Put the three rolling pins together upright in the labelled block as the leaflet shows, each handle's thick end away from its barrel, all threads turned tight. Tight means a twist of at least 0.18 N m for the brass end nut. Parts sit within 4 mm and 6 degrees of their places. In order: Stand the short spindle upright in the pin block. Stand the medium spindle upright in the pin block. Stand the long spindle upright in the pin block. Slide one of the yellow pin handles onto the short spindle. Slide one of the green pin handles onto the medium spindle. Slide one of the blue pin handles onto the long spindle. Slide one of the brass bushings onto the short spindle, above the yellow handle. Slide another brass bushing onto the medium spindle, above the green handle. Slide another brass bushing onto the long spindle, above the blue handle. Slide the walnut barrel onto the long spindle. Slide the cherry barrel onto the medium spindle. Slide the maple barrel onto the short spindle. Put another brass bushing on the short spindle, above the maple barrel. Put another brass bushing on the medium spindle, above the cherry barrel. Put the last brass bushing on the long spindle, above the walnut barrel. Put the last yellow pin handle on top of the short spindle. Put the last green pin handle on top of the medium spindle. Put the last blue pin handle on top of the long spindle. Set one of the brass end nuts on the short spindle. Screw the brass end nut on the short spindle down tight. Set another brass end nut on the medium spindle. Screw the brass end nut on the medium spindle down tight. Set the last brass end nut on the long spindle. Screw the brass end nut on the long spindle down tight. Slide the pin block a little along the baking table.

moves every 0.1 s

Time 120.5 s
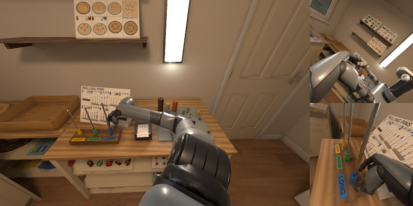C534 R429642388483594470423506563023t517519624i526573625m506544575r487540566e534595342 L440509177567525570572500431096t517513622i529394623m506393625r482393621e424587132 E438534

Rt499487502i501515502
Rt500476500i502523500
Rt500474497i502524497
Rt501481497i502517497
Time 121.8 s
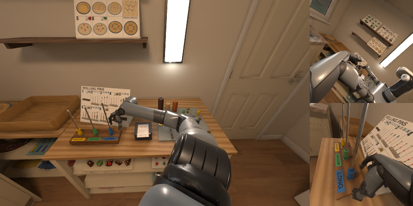C534 R435641389484594470422506562039t517507619i527581615m506544575r487540566e538593342 L440509177567525570572500430096t517513622i529394623m506393625r482393621e424587132 E438534

R541493513499498500500t500512486i499490491
R546493515499497500500t500511491i500496497
R547494516500497500500t500509495i500496499
R547496517500497500500t500502499i500496500
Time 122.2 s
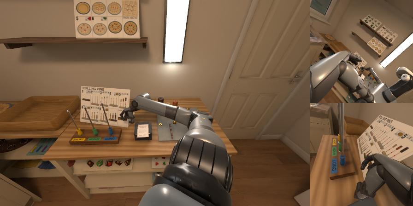C534 R456638396484594469420506559023t517519608i526574609m506544575r487540566e551588340 L440509177567525570572500430096t517513622i529394623m506393625r482393621e424587132 E438534

R546497518500497500500t500499499i500499500
R545499519500497500500t500502499i500498499m500500499r500500499
R545502520500497499500t500501500i500499500m500500501r500500501
R545506521500497499500m500500501r500500501
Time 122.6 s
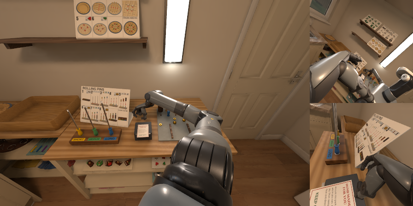C534 R476638405486594469417506556021t517520607i526571609m506544575r487540567e558585337 L440509177567525570572500430096t517513622i529394623m506393625r482393621e424587132 E438534

R543508520499496500500t500503499i500496499m500500499r500500499
R543511520499496500500t500501500i500499500m500500499r500500499
R542514520500497499500t500501500i500501500r500499500
R542518519501497499500i500502501m500500501r500500501
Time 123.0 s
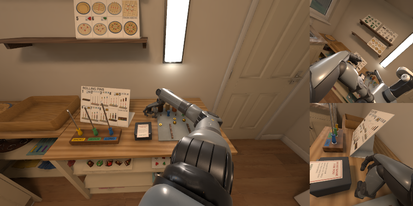C534 R495643413487594468414506551019t517522607i526570609m506544574r487540566e558586337 L440509177567525570572500431096t517513622i529394623m506393625r482393621e424587132 E438534

R541520517500497500500
R539521513500498500500
R535521510500498499500
R527517506
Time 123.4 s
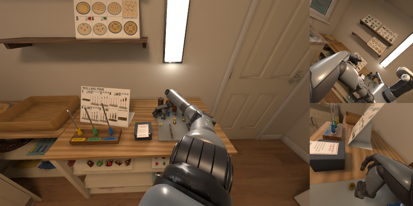C534 R511653418488594467413506548019t517522607i526571609m506544575r487540567e552588339 L440509177567525570572500431096t517513622i529394623m506393625r482393621e424587132 E438534

R517511503
R508505501
hold
R500500500
hold
R500501500
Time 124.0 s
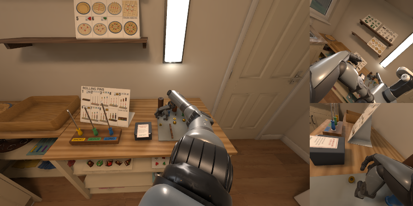C534 R515655419489594467413506548019t517522607i526571609m506544575r487540567e550588340 L440509177567525570572500431096t517513622i529394623m506393625r482393621e424587132 E438534

R501508496
R501515491
R500516489
R499514491
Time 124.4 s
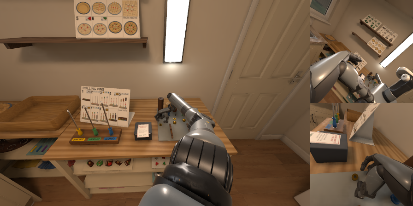C534 R515660416489594467413506548019t517522607i526571609m506544575r487540567e552590338 L440509177567525570572500430096t517513622i529394623m506393625r482393621e424587132 E438534

R498513492
R497511493
R499507496
hold
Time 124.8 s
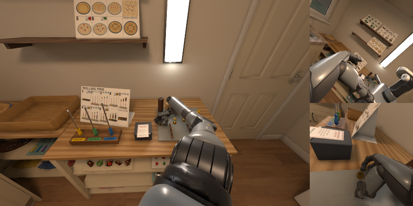C534 R514664413489594467413506548019t517522607i526571609m506544575r487540567e553593336 L440509177567525570572500430096t517513622i529394623m506393625r482393621e424587132 E438534

hold
Rt500505500i500495500
Rt500511500i499489500
Rt500511500i499488500
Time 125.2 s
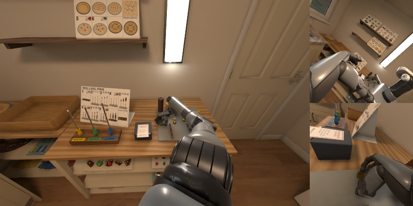C534 R514664413489594467413506548009t517528608i525564609m506544575r487540567e553593336 L440509177567525570572500431096t517513622i529394623m506393625r482393621e424587132 E438534

Rt500508500i500495500
Rt500499499i500497498
Rt501505496i499490493m500500497r500500498
Rt502512493i498483489r500500497
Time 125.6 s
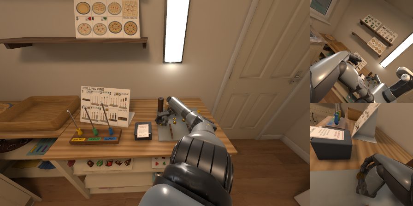C534 R514664413489594467413506548007t517529607i525560608m506544573r487540566e553593336 L440509177567525570572500431096t517513622i529394623m506393625r482393621e424587132 E438534

Rt502512494i499486492m500500497r500500497
Rt502510496i499488495m500500497r500500497
Rt501508497i499490496m500500497r500500497
Rm500500497r500500497
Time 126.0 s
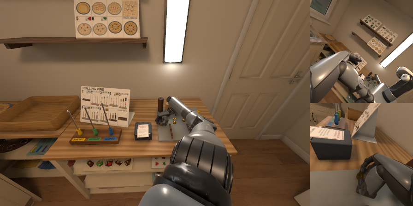C534 R514664413489594467413506548006t517529607i525560609m506544570r487541562e553593336 L440509177567525570572500430096t517513622i529394623m506393625r482393621e424587132 E438534

Rt501507497m500500497r500500497
Rm500500497r500500497
R499495500t501506498i499491496m500500497
R499486500m500500497r500501498e511491498
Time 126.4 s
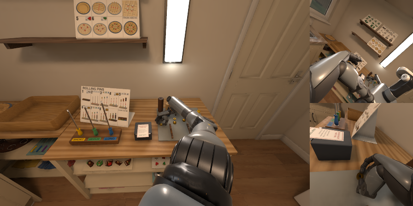C534 R514663413489594467413506548006t517529607i525560609m506544566r487541559e554592336 L440509177567525570572500431096t517513622i529394623m506393625r482393621e424587132 E438534

R493476500501504500500e519489496
R482469499500508500500i500492496m500501498
R471466498500511500500t502506497r500501499
R463466498500512500500t502507497i499491495
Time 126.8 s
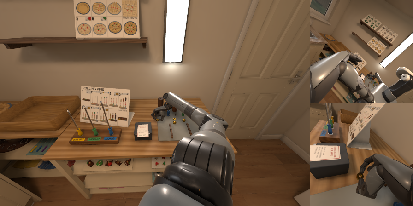C534 R504649413485594470420507559007t517529607i525560609m506545564r487542557e562587334 L440509177567525570572500430096t517513622i529394623m506393625r482393621e424587132 E438534

R458467499499511501500t502508496i499490494r500501499
R457467500499511501500t502510496i499489494
R457468499500511500500t502511495i499488492
R457470498500510500500t503512495i499486492
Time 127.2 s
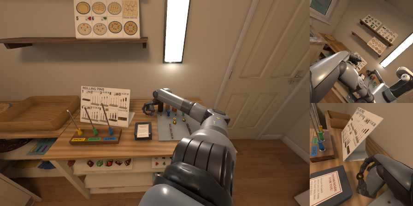C534 R485635413481594472430507571007t517529607i525560609m506545564r486543556e563582335 L440509177567525570572500430096t517513622i529394623m506393625r482393621e424587132 E438534

R457469499500510501500e492484511
R456468499500511501500
R456469498500511500500t502512495i499487492
R456469498500511500500
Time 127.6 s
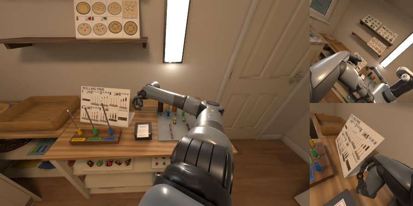C534 R466621412476594475443507582007t517529607i525560609m506545564r486543556e558575341 L440509177567525570572500431096t517513622i529394623m506393625r482393621e424587132 E438534

R457469498500511501500
R456469497500511501500
R456470496500512500500
R456470496500512500500
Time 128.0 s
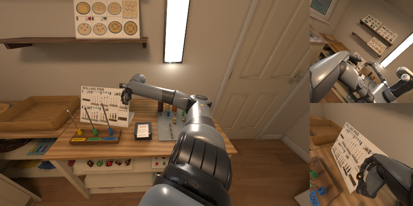C534 R446608411472594480458507590007t517529607i525560609m506545564r486543556e547571347 L440509177567525570572500431096t517513622i529394623m506393625r482393621e424587132 E438534

R456470496500512500500
R455471494500512500500
R455472492501512500500
R454473491501512501500
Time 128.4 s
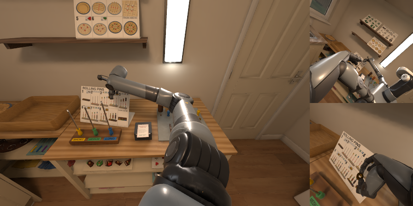C534 R426595409469594486475507597007t517529607i525560609m506545564r486543556e530571351 L440509177567525570572500431096t517513622i529394623m506393625r482393621e424587132 E438534

R454476488500512501500
R452479484500513500500t502511495i499488492
R452484480501513500500
R452490476501513500500
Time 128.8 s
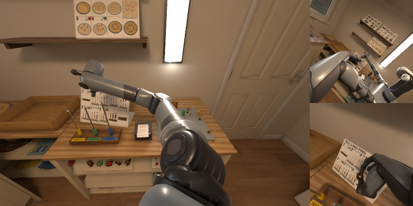C534 R405587402466594492495507600007t517529607i525560609m506545564r486543556e507571351 L440509177567525570572500431096t517513622i529394623m506393625r482393621e424587132 E438534

R455499473500512500500
R458507470500510500500
R462515468500508500500
R467520468500507500500e472505485
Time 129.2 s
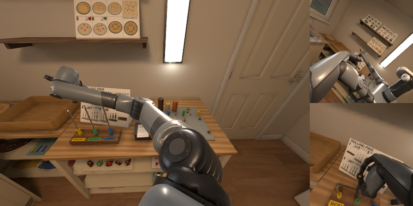C534 R387592389466594496510507599007t517529607i525560609m506545564r486543556e488573345 L440509177567525570572500431096t517513622i529394623m506393625r482393621e424587132 E438534

R475520474501505500500
R483516481501503500500t502509496i499489493
R491510489t502508497i499490494
Rt502504498i500494496m500500499
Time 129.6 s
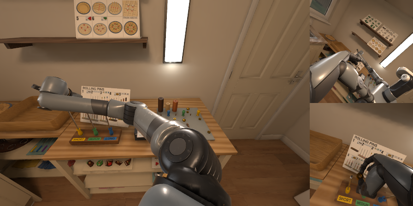C534 R381597381466594499514506599007t517529608i525560609m506545563r486543556e481574340 L440509177567525570572500431096t517513622i529394623m506393625r482393621e424587132 E438534

hold
hold
hold
R493500501500500498500i500493496m500500501
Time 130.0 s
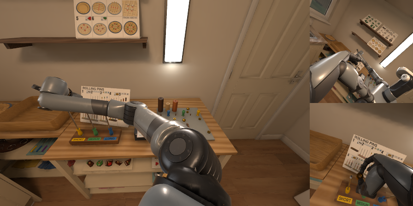C534 R381597382466594499514506599007t518529607i525560609m506545563r486543556e481575340 L440509177567525570572500430096t517513622i529394623m506393625r482393621e424587132 E438534

R486501501499500496500t501505498
R484502500499500496500t501506498i499492496
R488504500500500497500t501507497i499490495
R494504500t501506497i499491495
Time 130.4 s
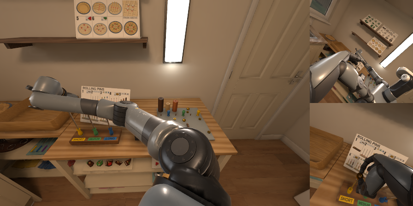C534 R375599382471596498514506599007t517529607i525560609m506545564r486543556e473571335 L440509177567524570572500431096t517513622i529394623m506393625r482393621e424587132 E438534

R499505501t501505498i499493496
R501506501
R501505500
R500505499
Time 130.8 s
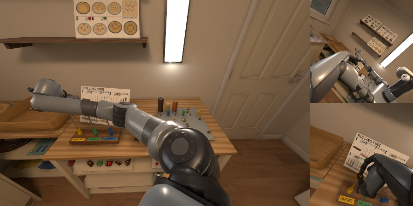C534 R375601382471596498514506599007t517529607i525560609m506545564r486543556e472572335 L440509177567525570572500431096t517513622i529394623m506393625r482393621e424587132 E438534

R499504499
R500502500
hold
hold
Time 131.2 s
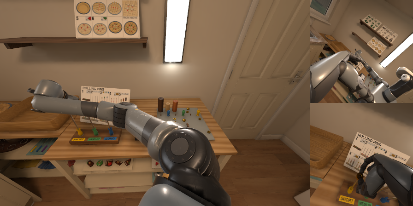C534 R375602382471596498514506599007t517529607i525560609m506545564r486543556e472572335 L440509177567525570572500431096t517513622i529394623m506393625r482393621e424587132 E438534

R500500500
R500502500
R500509499
R500517500
R500524500
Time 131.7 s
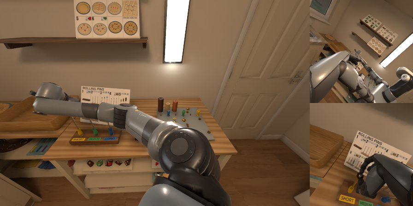C534 R375606382471596498514506599007t517529607i525560609m506545564r486543556e472574334 L440509177567525570572500431096t517513622i529394623m506393625r482393621e424587132 E438534

R500528500
R500529500
R500529500
R500529500e501508497
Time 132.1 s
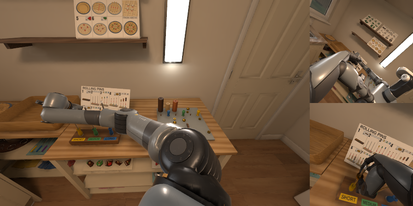C534 R375619382471596498514506599007t517529607i525560609m506545564r486543556e473579333 L440509177567525570572500431096t517513622i529394623m506393625r482393621e424587132 E438534

R500528500e500507497
R500529500e499509495
R500529500
R500526500
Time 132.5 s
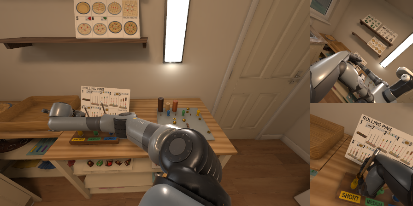C534 R375631382471596498514506599007t517529607i525560609m506545564r486543556e472583330 L440509177567525570572500431096t517513622i529394623m506393625r482393621e424587132 E438534

R501524499
R501519499
R500513500
R500509500
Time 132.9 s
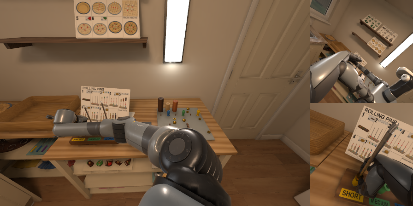C534 R375640382471596498514506599007t517529607i525560609m506545564r486543556e471585328 L440509177567525570572500431096t517513622i529394623m506393625r482393621e424587132 E438534

R500508500
R500505500
hold
hold
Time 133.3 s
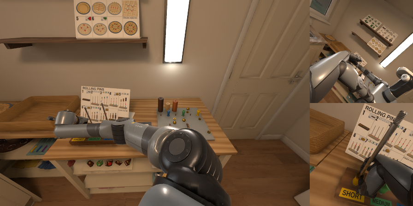C534 R375642382471596498514506599007t517529607i525560609m506545564r486543556e471586327 L440509177567525570572500431096t517513622i529394623m506393625r482393621e424587132 E438534

hold
R500500500t501502499i500496498
Rt500500501i500499500
R501499500t500499500i500501500
R501497500t500498500i500502500
R503491501t500497500i500502500
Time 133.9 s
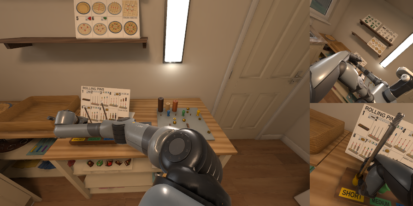C534 R375641382471596498514506599010t517527608i525562609m506545564r486543556e471586328 L440509177567525570572500430096t517513622i529394623m506393625r482393621e424587132 E438534

R505485500t500497500i500503500
R505484498t500493500i501509500m500499504r500499504
R505488494t500496500m500500506r500499505
R505494482m500500506r500499505
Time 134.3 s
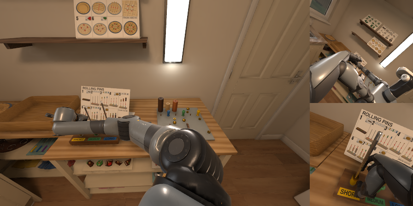C534 R377635380471596498514506599019t517521608i526570609m506544568r487542560e475586331 L440509177567525570572500430096t517513622i529394623m506393625r482393621e424587132 E438534

R507500470m500500506r500499505e514508507
R510503460m500499505r500499505e516511506
R514505454m500499504r500499504e517515503
R519507453m500500502e519517502
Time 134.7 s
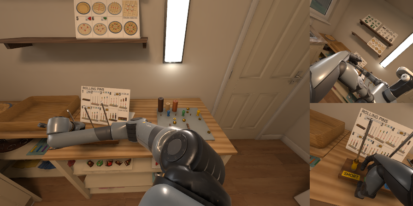C534 R382637362471596499514506599019t517521608i526571609m506544574r487540566e483591334 L440509177567525570572500430096t517513622i529394623m506393625r482393621e424587132 E438534

R523507455e520517501
R529508458e523516502
R534508464e527515503
R541508472e533514505
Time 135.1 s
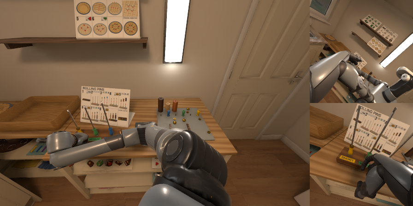C534 R395640345470596499514506599019t517521608i526571609m506544575r487540566e494599335 L440509177567525570572500430096t517513622i529394623m506393625r482393621e424587132 E438534

R546506480e537511507
R547503486e539507507
R544500491e537502507
R532498493
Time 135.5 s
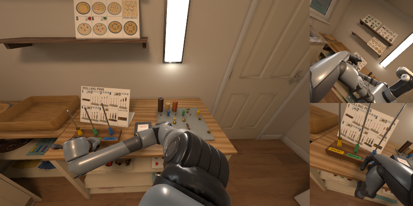C534 R415640339470596499514506599019t517521608i526571609m506544575r487540566e511602338 L440509177567525570572500430096t517513622i529394623m506393625r482393621e424587132 E438534

R520497493
R509498495
hold
hold
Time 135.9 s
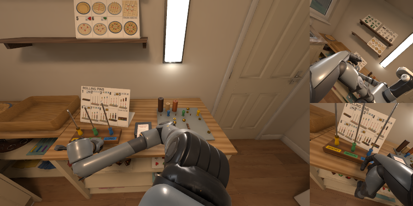C534 R418640337471596498514506599019t517521608i526571609m506544575r487540566e515602338 L440509177567525570572500430096t517513622i529394623m506393625r482393621e424587132 E438534

hold
R510498508500502499500
R520496517500504500500
R528494525500507500500
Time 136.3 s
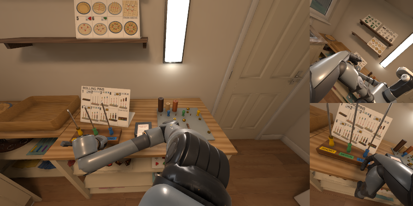C534 R424639342471596500518506598019t517521608i526571609m506544575r487540566e519601339 L440509177567525570572500430096t517513622i529394623m506393625r482393621e424587132 E438534

R535492531500509500500e531487507
R538492533500511500500e533484507
R539492534501512500500
R539493534501514500500
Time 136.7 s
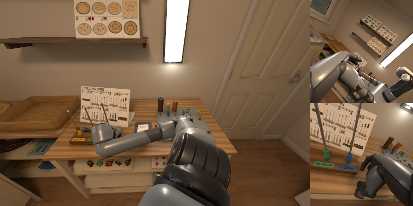C534 R441635357471596505535506594020t517521608i526571609m506544575r487540566e534595341 L440509177567525570572500430096t517513622i529394623m506393625r482393621e424587132 E438534

R539493533501515500500
R540494532501515499500e528487499
R541496532500515499500e527486498
R541497531500516500500e525488496
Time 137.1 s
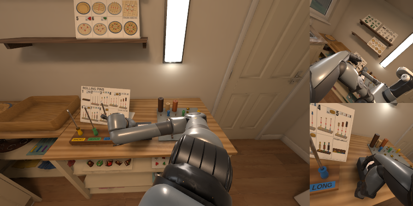C534 R459633371473595512555506583020t517521608i526571609m506544575r487540566e547590341 L440509177567525570572500430096t517513622i529394623m506393625r482393621e424587132 E438534

R542498531501517500500e524490494
R542499530501517500500
R543500529501517500500
R543501528501516499500
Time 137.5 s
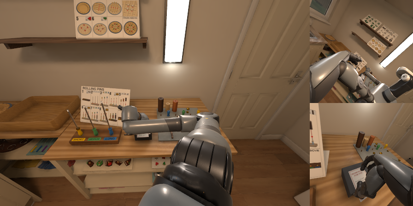C534 R478632385476595519574505567020t517521608i526571609m506544575r487540566e557587337 L440509177567525570572500430096t517513622i529394623m506393625r482393621e424587132 E438534

R544503528501516499500e517496491
R544504527501516500500e516496491
R545504526501517500500e514499491
R545505524501516499500e512501491
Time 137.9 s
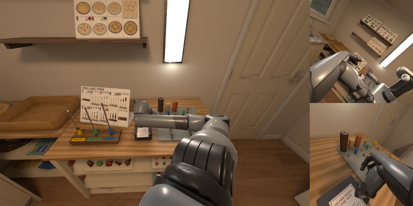C534 R498634396481595525588505546020t517521608i526571609m506544575r487540566e564585333 L440509177567525570572500431096t517513622i529394623m506393625r482393621e424587132 E438534

R545506524501516499500e511501491
R546507523501515500500e510501491
R546507522501515500500e509501492
R547508521501515500500e507501493
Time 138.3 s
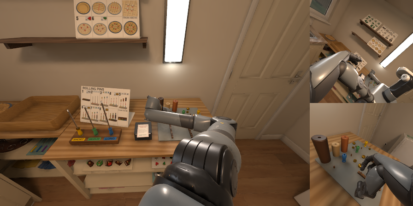C534 R518637407487595530597505525020t517521608i526571609m506544575r487540566e569586329 L440509177567525570572500431096t517513622i529394623m506393625r482393621e424587132 E438534

R547509519500514500500e506501494
R547509518501513500500e505501495
R548510518501513499500e504501495
R548510517501513500500e503501497
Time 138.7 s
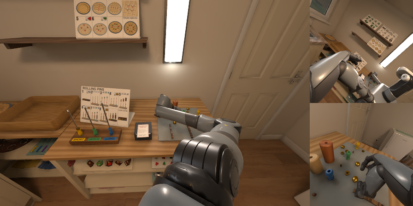C534 R540641415494595532600505505020t517521608i526571609m506544575r487540566e571587326 L440509177567525570572500431096t517513622i529394623m506393625r482393621e424587132 E438534

R548511515501513500500e502501498
R549511513501512500500
R549511512501512500500
R550512510500511500500
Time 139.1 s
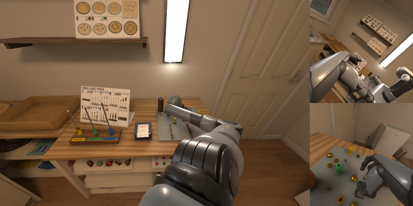C534 R562646420499594533599506486019t517521608i526571609m506544575r487540566e572587325 L440509177567525570572500431096t517513622i529394623m506393625r482393621e424587132 E438534

R549512509500510499500
R549512507501510499500e498499503
R550512504501509500500e500498501
R548511501501507500500e501499500
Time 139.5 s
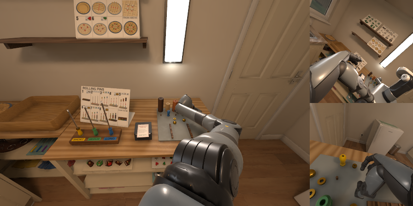C534 R584652423504594533596506472019t517521608i526571609m506544575r487540566e571587326 L440509177567525570572500431096t517513622i529394623m506393625r482393621e424587132 E438534

R544510499501506500500
R533507498
R521505498
R510503498500500499500
